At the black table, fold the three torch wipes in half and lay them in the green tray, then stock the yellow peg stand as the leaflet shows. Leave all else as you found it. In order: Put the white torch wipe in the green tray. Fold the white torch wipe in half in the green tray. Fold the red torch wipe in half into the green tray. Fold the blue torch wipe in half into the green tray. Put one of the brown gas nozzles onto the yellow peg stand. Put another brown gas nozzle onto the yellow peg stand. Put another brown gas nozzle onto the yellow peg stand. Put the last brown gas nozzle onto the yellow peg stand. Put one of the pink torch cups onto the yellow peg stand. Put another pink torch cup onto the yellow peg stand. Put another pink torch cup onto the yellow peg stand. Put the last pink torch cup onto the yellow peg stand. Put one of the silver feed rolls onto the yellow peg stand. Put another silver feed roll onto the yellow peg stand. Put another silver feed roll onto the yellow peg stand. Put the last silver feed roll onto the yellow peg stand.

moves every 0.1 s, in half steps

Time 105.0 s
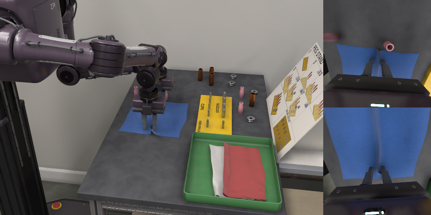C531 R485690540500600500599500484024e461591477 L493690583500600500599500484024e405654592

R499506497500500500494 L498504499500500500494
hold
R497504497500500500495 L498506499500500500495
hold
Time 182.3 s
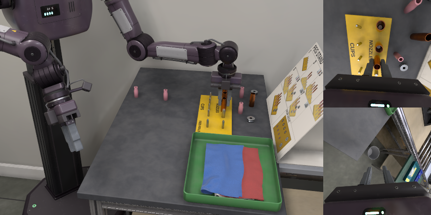C531 R440649455533585458553447434031e349559476 L557680568500600500598500483021e475634606

hold
hold
L497496501
L497490501
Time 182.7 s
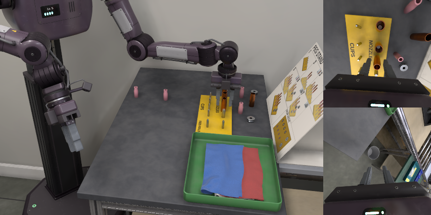C531 R440649455533585458553447434031e349559476 L557680568500600500598500483037e475634606

L497484501
L497474501
L497466501
L499462502
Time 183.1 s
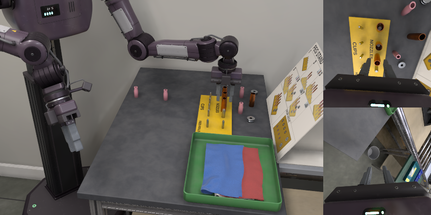C531 R440649455533585458553447434031e349559476 L556674568500600500598500483037e476634607

L497464501
L497472501
L498480499
hold
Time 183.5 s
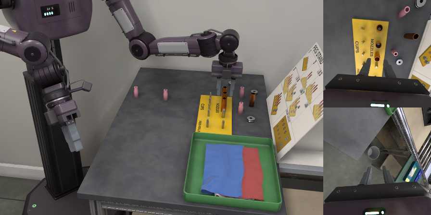C531 R440649455533585458553447434031e349559476 L556669567500600500598500483037e477633607

L497496501
hold
hold
L519500513
L541500523
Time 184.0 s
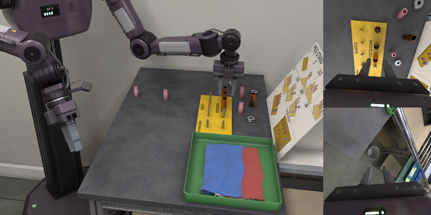C531 R440649455533585458553447434031e349559476 L559669569500600500598500483037e478632607

L561498530
L574498537
L579498541
L577500540
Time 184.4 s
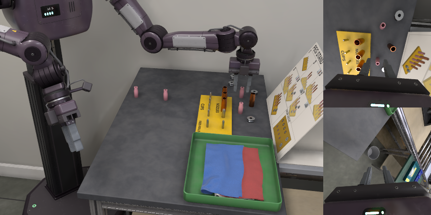C531 R440649455533585458553447434031e349559476 L576669577500600500599500483037e489625605

L566500534
L554500528
L535500521
L519502513
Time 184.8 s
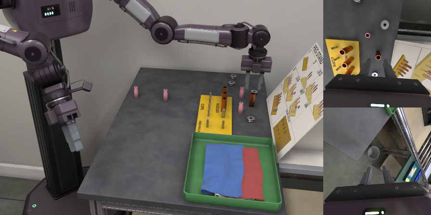C531 R440649455533585458553447434031e349559476 L587670582500600500599500483037e498616604

L507508505
L500514500
L496524501
L496532501
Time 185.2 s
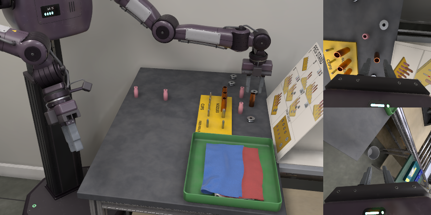C531 R440649455533585458553447434031e348559476 L588675583500600500599500483037e499614604

L496534501
L497534501
L497530501
L496520501
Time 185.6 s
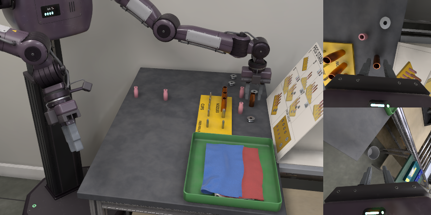C531 R440649455533585458553447434031e349559476 L588682583500600500599500483037e500613604

L496508501
hold
hold
L496496501500500500496
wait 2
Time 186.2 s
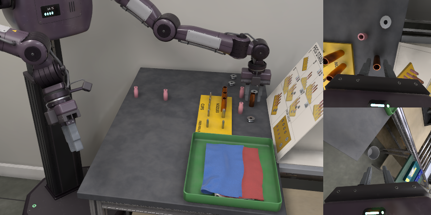C531 R440649455533585458553447434031e349559476 L588683583500600500599500483037e500613603

hold
L495496502500500500496
hold
L496496501498500499496
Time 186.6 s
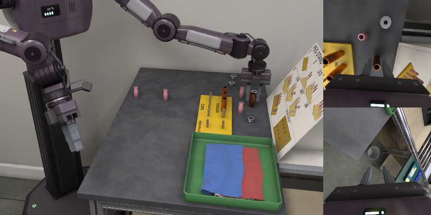C531 R440649455533585458553447434031e349559476 L588683583500600500599500483029e500613604

hold
L496498501500500500496
hold
L496496501501500498496
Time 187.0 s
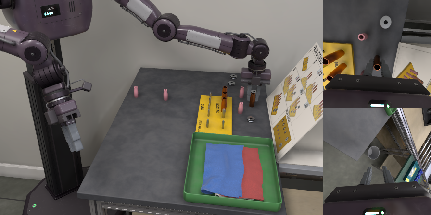C531 R440649455533585458553447434031e349559476 L588683583500600500599500483021e500613604

hold
L496498501500500500500
hold
hold
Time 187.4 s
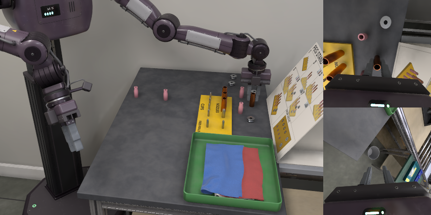C531 R440649455533585458553447434031e349559476 L588683583500600500599500483021e500613604

hold
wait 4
L496488501
L496478501
L496466501
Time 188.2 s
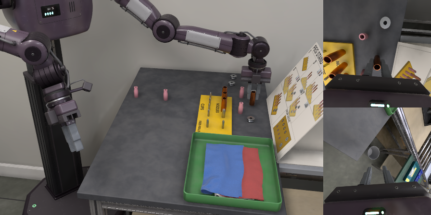C531 R440649455533585458553447434031e349559476 L588681583500600500599500483021e500614604

L495458502
L495454502
L496456501
L498460499
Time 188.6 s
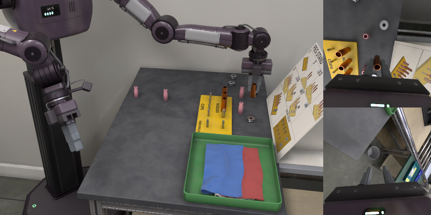C531 R440649455533585458553447434031e349559476 L587672583500600500599500483021e499615604

L497464501
L497470501
L496476501
L489480496
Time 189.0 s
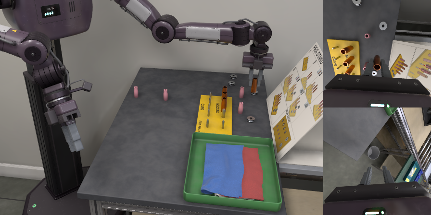C531 R440649455533585458553447434031e349559476 L587666583500600500599500483021e499615605

L481486489
L463490474
L444492459
L430492447
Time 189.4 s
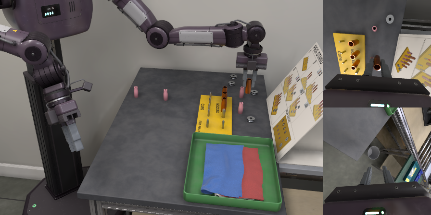C531 R440649455533585458553447434031e349559476 L579664576500600500599500483021e494620604

L421492440
L418494437
L420494440e458528487
L430496447
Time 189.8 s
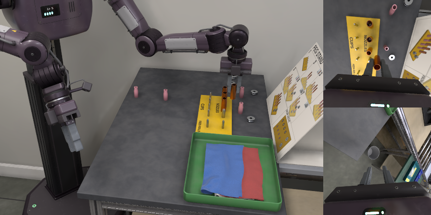C531 R440649455533585458553447434031e349559476 L562663562500600500599500483021e484628603

L443496457
L461498471
L479500486
L492502497
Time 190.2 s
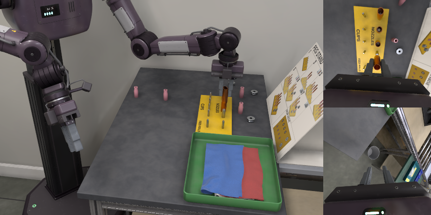C531 R440649455533585458553447434031e349559476 L555663556500600500599500483021e480631602

L497506501
L497514501
L497518501
L497518501
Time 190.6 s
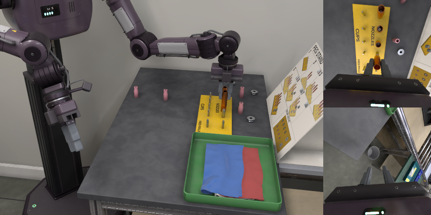C531 R440649455533585458553447434031e349559476 L555667556500600500599500483021e479631602

L499518502
L499514502
L497510501
L497504501
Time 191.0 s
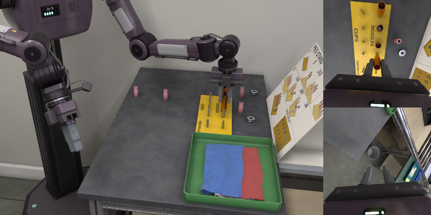C531 R440649455533585458553447434031e349559476 L555670556500600500599500483021e478631602

hold
L499498502
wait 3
L499500504
L499504504
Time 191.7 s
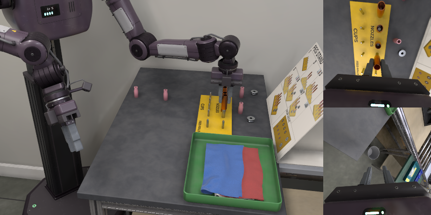C531 R440649455533585458553447434031e349559476 L555671557500600500599500483021e478631602

L499508502
L497508501
L497508501
L497510501
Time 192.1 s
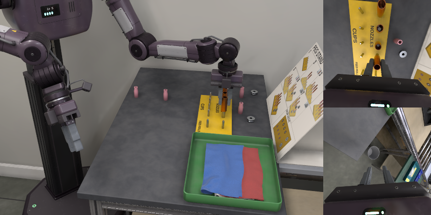C531 R440649455533585458553447434031e349559476 L555673557500600500599500483021e477632602

L497510501
L497508501
L497508501
L498508499
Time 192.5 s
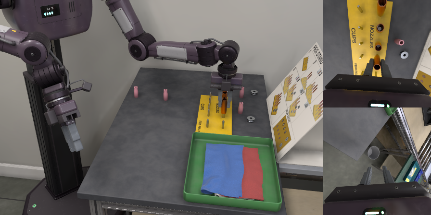C531 R440649455533585458553447434031e349559476 L555676557500600500599500483021e477632602

L498510499
L499508502
L497508501
L497508501
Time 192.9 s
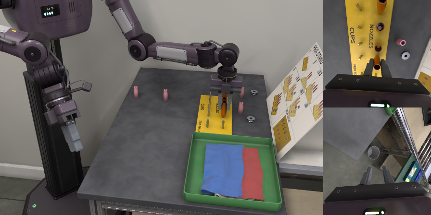C531 R440649455533585458553447434031e349559476 L555678556500600500599500483021e477632602

L497510501
L499508502
L499508502
hold
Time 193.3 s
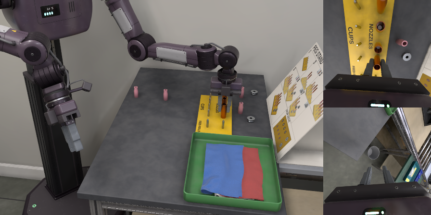C531 R440649455533585458553447434031e349559476 L555680556500600500599500483021e476632601

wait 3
L499500502
hold
hold
L499500502500500500516
hold
hold
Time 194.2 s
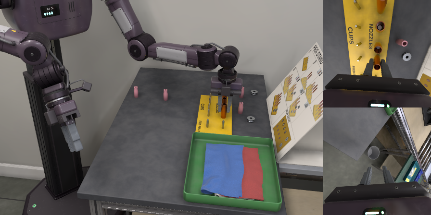C531 R440649455533585458553447434031e349559476 L555680557500600500599500483029e476632601

hold
hold
hold
L497494501
L497488501
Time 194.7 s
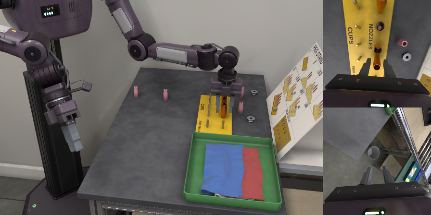C531 R440649455533585458553447434031e349559476 L555680557500600500599500483037e476632601

L499478502
L499470502
L499464502
L497462501
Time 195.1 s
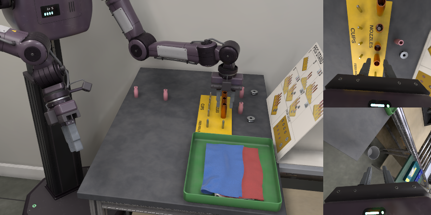C531 R440649455533585458553447434031e349559476 L555674557500600500599500483037e477632602

L497466501
L497474501
L497484503
hold
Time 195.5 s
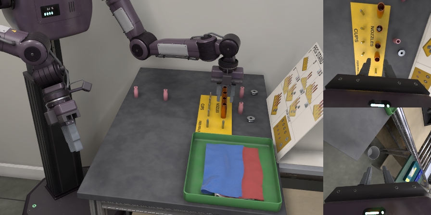C531 R440649455533585458553447434031e349559476 L555669557500600500599500483037e478631602

L499498502
hold
hold
L516498514
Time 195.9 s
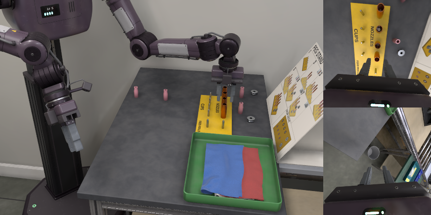C531 R440649455533585458553447434031e349559476 L555669557500600500599500483037e479631602

L537498526500500500497
L557500537
L567502545
L561502543
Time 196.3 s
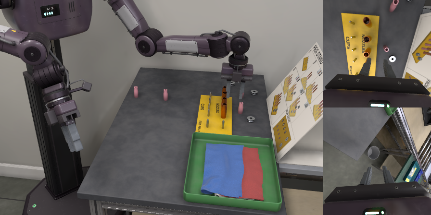C531 R440649455533585458553447434031e349559476 L567669564499600500599501483034e485627601

L547504536
L527506520
L508510507
L497516501
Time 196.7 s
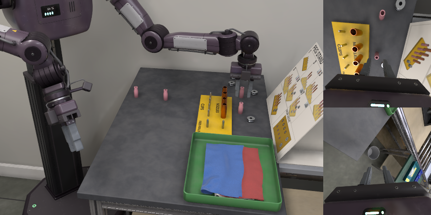C531 R440649455533585458553447434031e349559476 L574671569500600500599500483034e490623601

L496524501
L496530501
L497536501
L497538501
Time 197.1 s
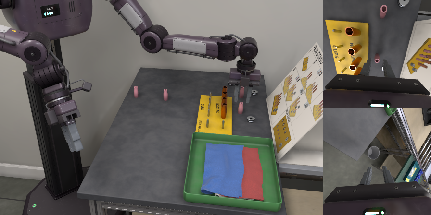C531 R440649455533585458553447434031e349559476 L574678569500600500599500483034e489624601

L498536499
L497530501
L497522501
L497512501
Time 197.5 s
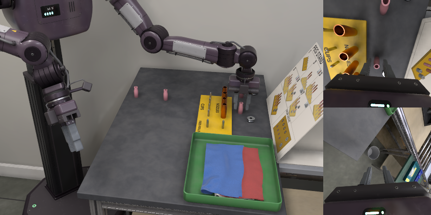C531 R440649455533585458553447434031e349559476 L574686569500600500598500483034e489623600

hold
hold
L497498501501500498496
hold
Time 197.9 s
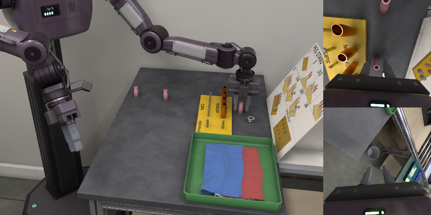C531 R440649455533585458553447434031e349559476 L574686569500600500598500483034e489623600

hold
L497496501
L497496501500500500496
hold
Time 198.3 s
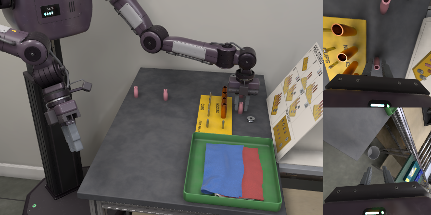C531 R440649455533585458553447434031e349559476 L574686569500600500598500483026e489624600

L497498501500500500496
hold
L497498501500500500496
hold
